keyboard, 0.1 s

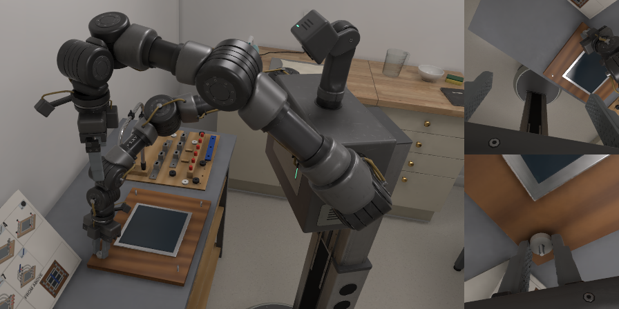R -340 1016 861, -10 98 -19, 88 0 -48, 25. L -240 516 688, 0 100 0, -21 0 98, 110. Base. Camera 1054, 4 58 81, 100 -7 0

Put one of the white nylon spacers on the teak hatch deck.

R> f2 x25
